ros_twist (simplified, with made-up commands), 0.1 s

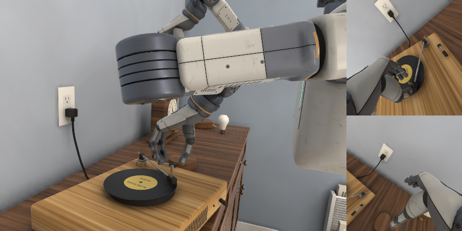R 464 -196 372, 0 0 -100, 100 0 0, 96, tips 15 -12 123, 21 106 124, 4 106 125, -13 107 122, -28 104 102. L 356 26 145, 1 1 -100, -100 0 -1, 27, tips 15 -26 124, 21 -67 125, 4 -68 125, -12 -68 122, -27 -71 109. Camera 159 615 367, 32 -93 -19, -94 -33 6

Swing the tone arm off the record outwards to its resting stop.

right_twist: {linear: {x: 0.000, y: 0.000, z: 0.000}, angular: {x: 0.00, y: 0.00, z: 0.00}}
right_gripper: {position: 0.096}
right_thumb: {thumb_x: 0.000, thumb_y: 0.000, thumb_z: 0.000}
right_index: {index_x: 0.000, index_y: 0.000, index_z: 0.000}
right_middle: {middle_x: 0.000, middle_y: 0.000, middle_z: 0.000}
right_ring: {ring_x: 0.000, ring_y: 0.000, ring_z: 0.000}
right_little: {little_x: 0.000, little_y: 0.000, little_z: 0.000}
left_twist: {linear: {x: -0.003, y: -0.006, z: -0.062}, angular: {x: 0.00, y: 0.00, z: 0.00}}
left_gripper: {position: 0.021}
left_thumb: {thumb_x: 0.000, thumb_y: 0.000, thumb_z: 0.000}
left_index: {index_x: 0.000, index_y: 0.027, index_z: 0.000}
left_middle: {middle_x: 0.000, middle_y: 0.019, middle_z: 0.001}
left_ring: {ring_x: 0.000, ring_y: 0.027, ring_z: 0.000}
left_little: {little_x: 0.000, little_y: 0.020, little_z: 0.000}
